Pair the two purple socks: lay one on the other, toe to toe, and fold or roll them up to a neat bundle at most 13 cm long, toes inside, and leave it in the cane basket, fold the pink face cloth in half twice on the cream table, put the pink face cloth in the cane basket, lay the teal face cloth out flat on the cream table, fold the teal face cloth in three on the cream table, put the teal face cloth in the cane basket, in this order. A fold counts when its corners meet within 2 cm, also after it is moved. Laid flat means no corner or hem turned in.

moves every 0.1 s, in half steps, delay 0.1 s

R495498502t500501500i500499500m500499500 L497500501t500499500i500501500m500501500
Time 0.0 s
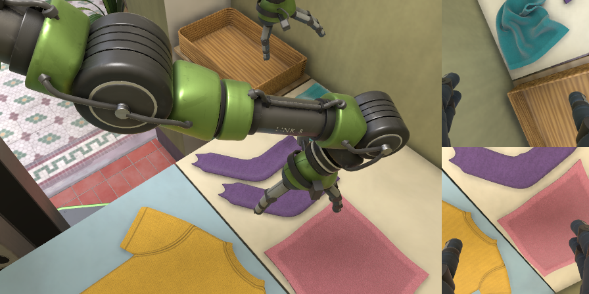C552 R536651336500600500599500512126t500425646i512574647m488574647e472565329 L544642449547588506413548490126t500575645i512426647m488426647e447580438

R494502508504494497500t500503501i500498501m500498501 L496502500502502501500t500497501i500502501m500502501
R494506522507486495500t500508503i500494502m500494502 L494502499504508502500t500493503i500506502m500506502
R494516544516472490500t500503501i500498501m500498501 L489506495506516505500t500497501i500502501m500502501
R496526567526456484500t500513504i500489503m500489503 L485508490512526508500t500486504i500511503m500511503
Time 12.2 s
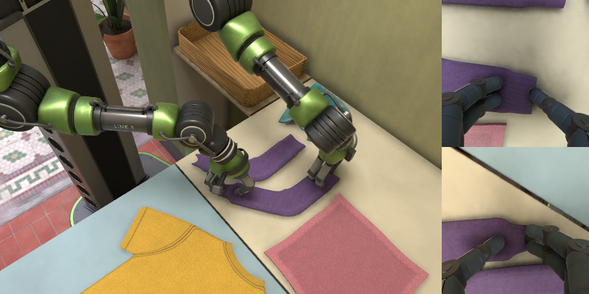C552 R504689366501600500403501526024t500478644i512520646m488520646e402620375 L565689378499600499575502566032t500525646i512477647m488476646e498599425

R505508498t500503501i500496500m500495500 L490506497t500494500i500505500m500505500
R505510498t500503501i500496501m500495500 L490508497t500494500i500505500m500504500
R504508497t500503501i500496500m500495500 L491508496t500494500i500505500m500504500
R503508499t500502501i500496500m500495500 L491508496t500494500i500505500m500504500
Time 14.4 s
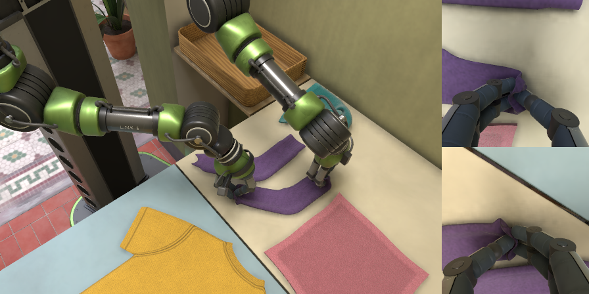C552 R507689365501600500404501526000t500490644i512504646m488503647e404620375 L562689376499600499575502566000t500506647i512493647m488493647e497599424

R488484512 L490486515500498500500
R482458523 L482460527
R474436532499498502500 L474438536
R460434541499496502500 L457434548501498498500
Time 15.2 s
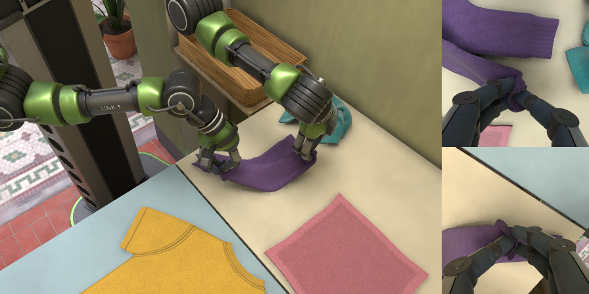C552 R497676376500600499403500524000t500490645i512504646m488503647e394620375 L551676388500600499573501568000t500506647i512494647m488493647e483612440

R469542550 L469542554
R479548548 L480548550
R484546541 L485544544
R489534532 L489532532
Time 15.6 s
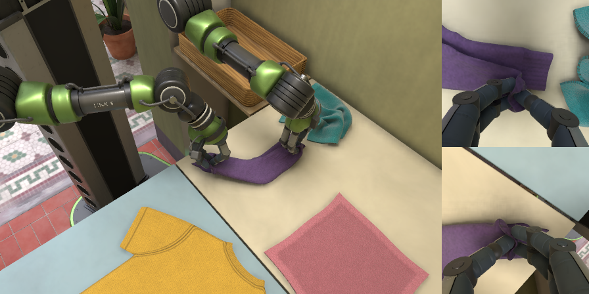C552 R491683384500600499403500523000t500490645i512504646m488503647e390620374 L546683397500600500572501569000t500506647i512493647m488493647e477616448

R492522521 L492522521
R495510511502500501500 L495510511
hold
R499502502
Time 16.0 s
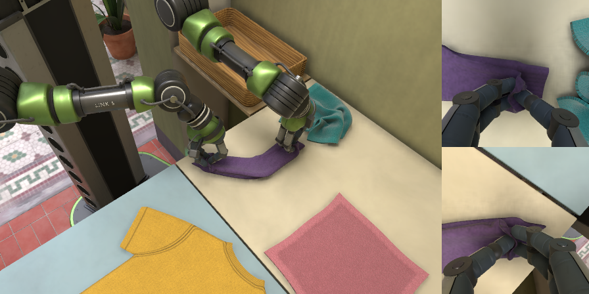C552 R490686387499600500403499523000t500490645i512504646m488503647e390620373 L545686401499600500572501569000t500506647i512493647m488493647e474617451

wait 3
Rt500511495 Lt500484492m500511495
Rt500505497i500498497m500497497 L499502502t500492495i500506497m500505497
R497502501t500494500i500510500m500510500 Lt500507498i500493499m500493499
Rt500487501i500518500m500519500 Lt500517499i500485499m500485500
Rt500485502i500519501m500520501 L499502502t500519500i500483500m500483500
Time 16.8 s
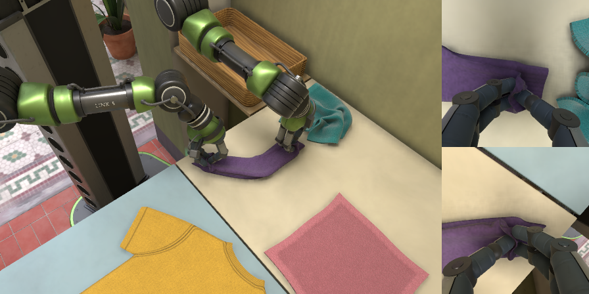C552 R490686387499600500403499523000t500490644i512505646m488505646e390620373 L545686401499600500572500569000t500507646i512493647m488493646e474617451

Rm500514500
Rt500495500i500506500m500506500 Lt500506500m500494500
Rt500499500 Lt500501500i500498500
hold
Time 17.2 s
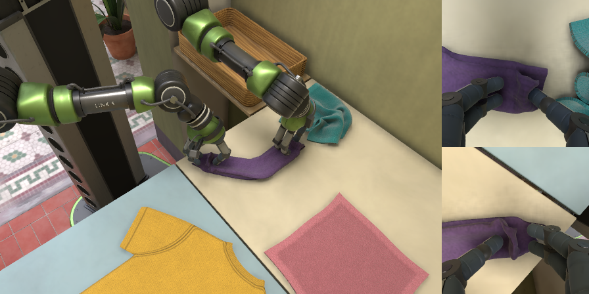C552 R490686387499600500403499523030t500476646i512523647m488523646e390620373 L545686401499600500572500569031t500525646i512477647m488477646e474617451

R496500503
R495500502 L503500504
R490502502 L505500504
R488502503 L507500508
R484500506 L510500512
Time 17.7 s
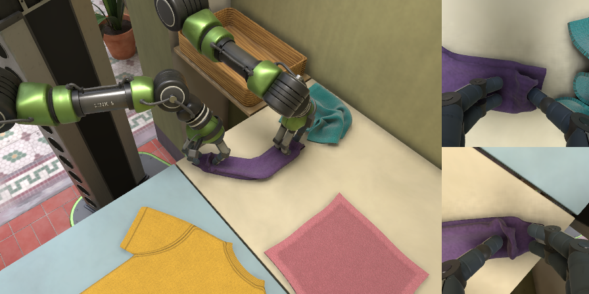C552 R489686388499600500403499523030t500476646i512523646m488523646e389620373 L545686401499600500572500569030t500524646i512477647m488477646e474617451

R479498506 L514498516
R470494507 L522492524501500498500
R463488508 L524482527
R461466503498502499500 L509460522501506498500
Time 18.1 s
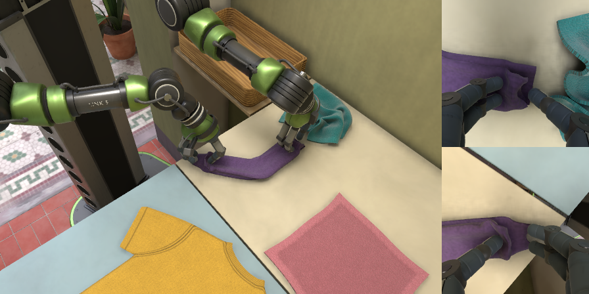C552 R486685388499600500403499523030t500476646i512523646m488523646e386619372 L548686404500600500572500569030t500524646i512477647m488477646e475617452

R462446491498506499500 L482444509499514497500t500501500i500499500m500499500
R457436461501520498500 L434448490499532497500
R446438429501534498500 L389464473499548497500t500503500i500497500m500497500
R433448401500546500500 L357482464501562498500t500502500i500498500m500498500
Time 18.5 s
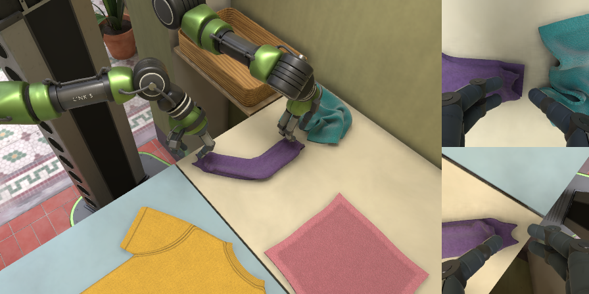C552 R480677387500600500404500527030t500476646i512523646m488523646e379618370 L546677406501600500578500563031t500525646i512476647m488476646e471618456

R425456384499552502500t500499500i500501500m500501500 L344492460501568498500t500503500i500497500m500497500
R424466376499556502500 L342502459501568498500
R424474374497558501500 L342510459499568497500t500503500i500497500m500497500
R424482374497558501500t500499500i500501500m500501500 L342518459499568497500t500502500
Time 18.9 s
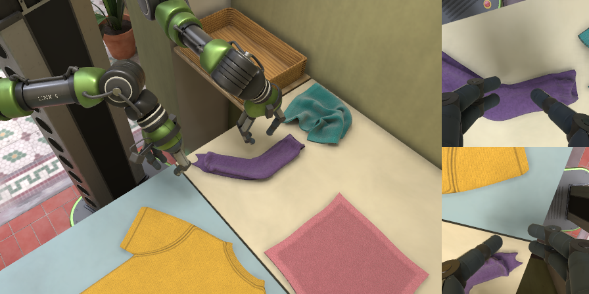C552 R467668367500600501416500554031t500475646i512523646m488523646e366614374 L520675399503600500596497529037t500528646i512474647m488474647e458620468

R424486376497556501500 L347522459501568498500t500502500i500498500m500498500
R436492398498548499500 L370522466501558498500
R451498423497536501500 L400518473500544500500
R471502455497520501500 L442514483499526502500
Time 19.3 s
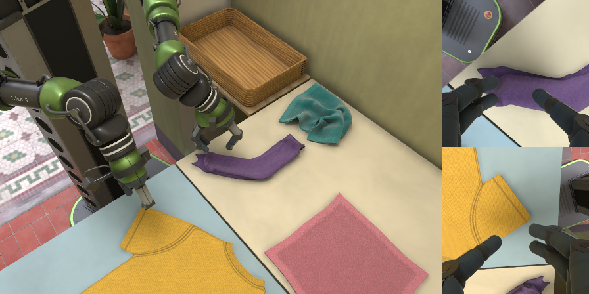C552 R455665346500600501439500579032t500475646i512524646m488524647e362612388 L494677392505600500599495489042t500530646i512471647m488471647e456620478

R488502479 L473508491
hold
hold
hold
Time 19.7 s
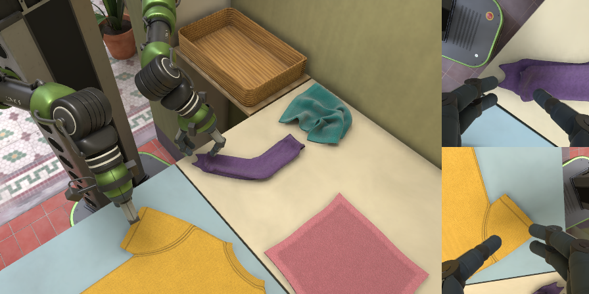C552 R451665340500600500446500584033t500474646i512524646m488524647e363611392 L487679389505600499597495477042t500530646i512471647m488471647e457620479

hold
hold
hold
R501502498 L500504500
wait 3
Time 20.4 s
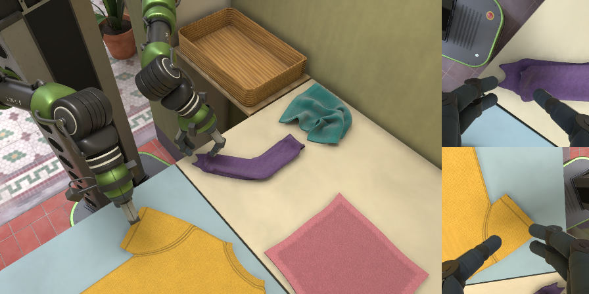C552 R451665340500600499446501584033t500474646i512524646m488524647e363612392 L487679389504600499597495478042t500530646i512471647m488471647e457620479

L499514502t500501500i500499500m500499500
L497528505501502498500t500502500i500498500m500498500
L496544507
L496550507501504498500
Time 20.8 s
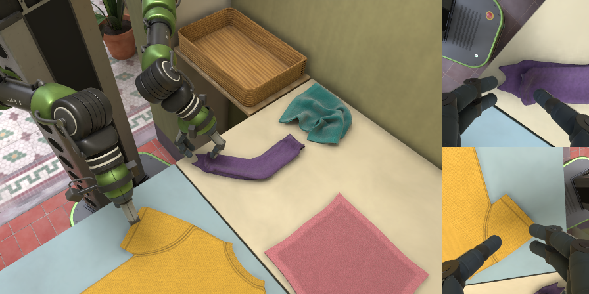C552 R451665340500600499446500584033t500474646i512524646m488524647e364612392 L486682390505600499597495477044t500531646i512470647m488470647e457620479

L497544505
L498530504
L499518502
L500508500
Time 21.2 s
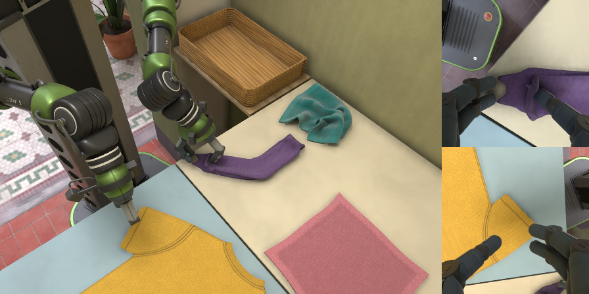C552 R451665340500600499446501584033t500474646i512524646m488524647e363612392 L486688391505600499597495476046t500532646i512469647m488469647e457620480

hold
hold
L503506499t500495500i500505500m500505500
L505506498
L507506499t500495500
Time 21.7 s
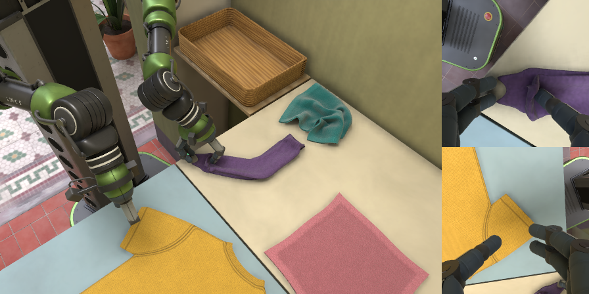C552 R451665340500600499446501584033t500474646i512524646m488524647e363612392 L486688390505600499597495476043t500531646i512470646m488471646e457620480

R502502501 L507506499t500494500i500505500m500505500
L507506499t500495500i500505500m500504500
L509506500t500495500m500504500
L509506500t500495500i500505500m500504500
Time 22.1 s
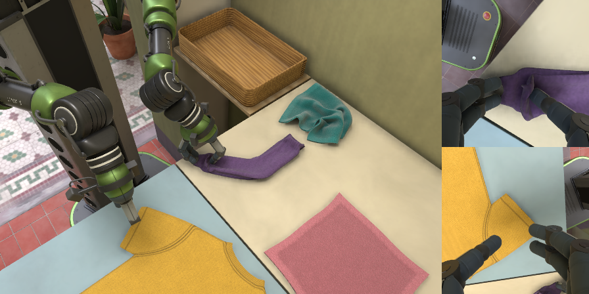C552 R451665340500600499446501584033t500474646i512524646m488524647e364612391 L487689390505600499597494476032t500525646i512476646m488476646e457620479

L507506499t500495500i500505500m500504500
L507506499t500495500m500504500
L507504499t500495500i500504500m500504500
L507504499t500495500i500505500m500504500
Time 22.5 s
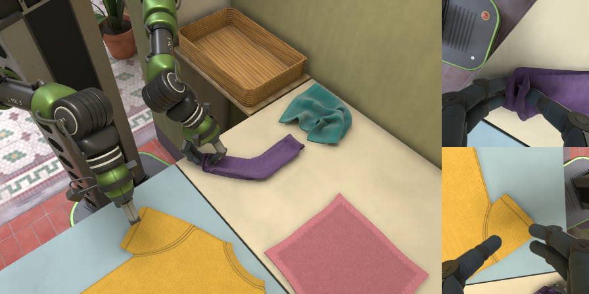C552 R451665340500600499446501584033t500474646i512524646m488524647e364612391 L489689390506600499597494476022t500519645i512480646m488481646e457620478

L507506499t500495500m500504500
L507506499t500495500i500505500m500504500
L507506499t500496500i500505500m500504500
Lt500496500i500505500m500504500
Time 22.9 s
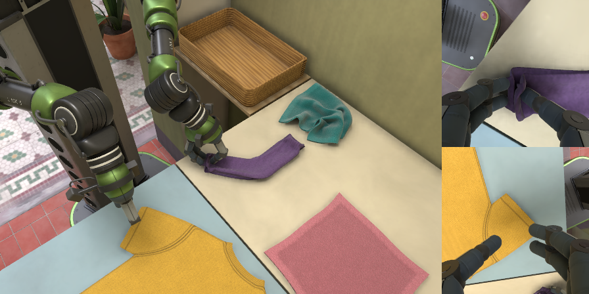C552 R451665340500600499446501584033t500474646i512524646m488524647e364612391 L490689389506600499597494476012t500514645i512485647m488485646e456620478

L504506500t500496500i500505500m500504500
Lt500496500i500505500m500505500
Li500505500m500505500
Lt500501501i500505500m500505500
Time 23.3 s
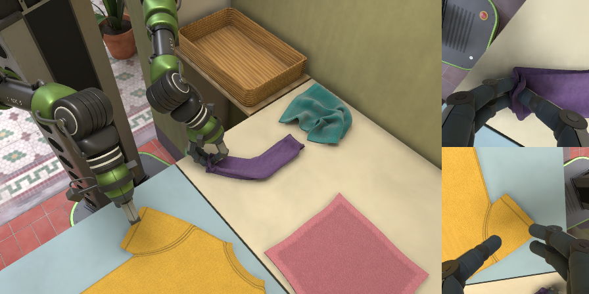C552 R451665340500600499446501584033t500474646i512524646m488524647e364612391 L491688389506600499597494476004t500510645i512490647m488489647e456620478

Li500506500m500505500
Lt500501500i500506499m500506499
Li500507499m500506499
L499506502i500507499m500506499
Lm500506499
Li500503498m500502499
Lt500495498i500506497m500505498
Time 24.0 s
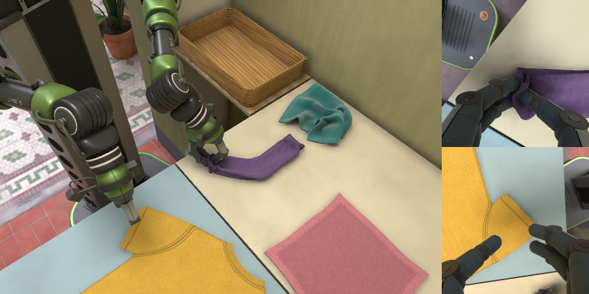C552 R451665340500600499446501584033t500474646i512524646m488524647e364612391 L491688389506600499597494476000t500512645i512496648m488495647e456620478

L504500502499498502500t500490496i500509495m500508496
L510488503496494503500t500487494i500512494m500511494
L521468503495488506500m500511495
L532446502493478510500m500510495
L543434503490472515500
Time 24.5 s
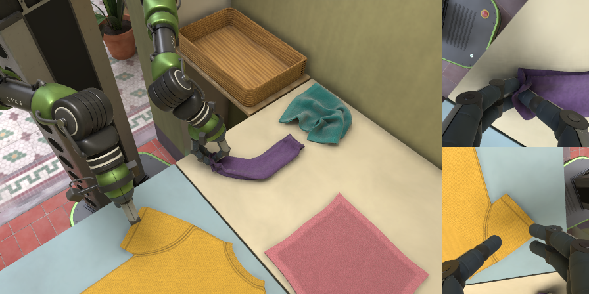C552 R451665340500600499446500584033t500474646i512524646m488524647e364612391 L492686389504600497598496479000t500511644i512496647m488496647e456620478

L551432505489466517500t500488495
L557440506489464519500
L559450507489462519500
L559464507489462522500
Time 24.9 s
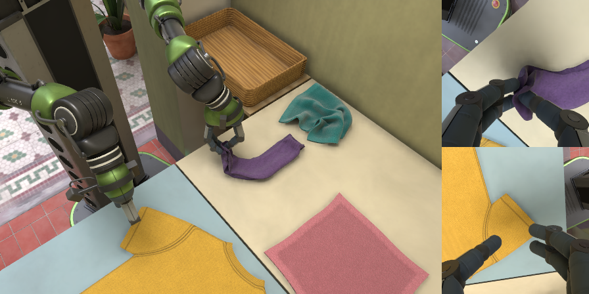C552 R451665340500600499446501584033t500474646i512524646m488524647e364612391 L501674390495599491600505498000t500511644i512496647m488496647e455620476

L559474507491462522500
L559484507493464523500
L559494507495464524500
L559504507495464524500
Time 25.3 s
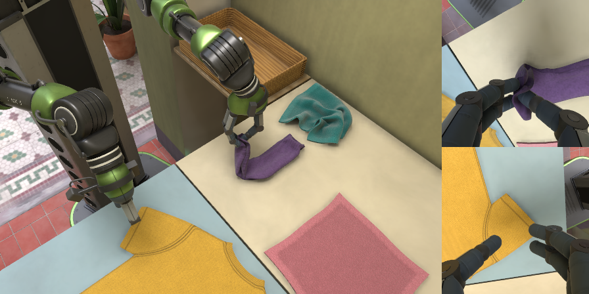C552 R451665340500600499446501584033t500474646i512524646m488524647e364612391 L511669391484597482596519520000t500511644i512496647m488496647e457620470

L559514507495462524500
L559526507497464525500
L559538507498464526500
L557550506498466526500
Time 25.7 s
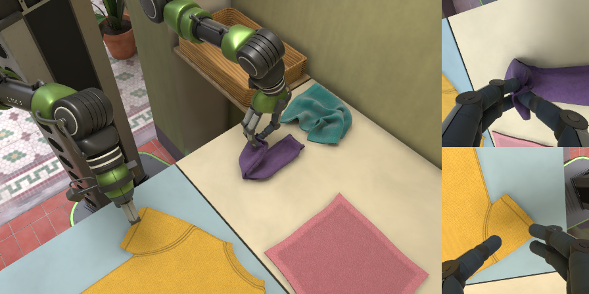C552 R451665340500600499446501584033t500474646i512524646m488524647e364612391 L521670392474593474585534540000t500510644i512496647m488496647e463620463

L556560505498468526500
L547560505498472521500
L534550503501480516500
L521534503500488509500
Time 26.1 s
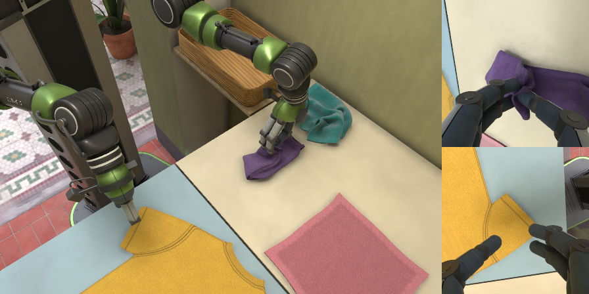C552 R452665340500600499446500584033t500474646i512524646m488524647e364612391 L531680392465588468569548555000t500510644i512496647m488496647e473618456

R497502501 L508518502500494504500
hold
hold
hold
